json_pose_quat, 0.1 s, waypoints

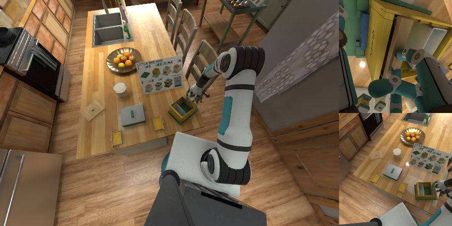R 527 184 161, -34 26 -90, -25 90 35, 82, tips 0 -107 138, 17 -6 149, -13 -17 93, -10 15 149, -97 -31 140. Base. Camera 2 205 968, 40 12 -91, 29 -96 0
{"arm": {"position": [0.527, 0.184, 0.161], "rotation": [0.152, 0.153, -0.964, -0.157], "gripper": 0.082, "thumb": [0.000, -0.107, 0.138], "index": [0.017, -0.006, 0.149], "middle": [-0.013, -0.017, 0.093], "ring": [-0.010, 0.015, 0.149], "little": [-0.097, -0.031, 0.140]}, "base": [0.000, 0.000, 0.000]}

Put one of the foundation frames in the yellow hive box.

{"arm": {"position": [0.527, 0.184, 0.157], "rotation": [0.154, 0.152, -0.965, -0.149], "gripper": 0.067, "thumb": [0.000, -0.106, 0.139], "index": [0.003, 0.002, 0.141], "ring": [0.002, 0.005, 0.141], "little": [-0.098, -0.031, 0.140]}, "base": [0.001, 0.000, 0.000]}
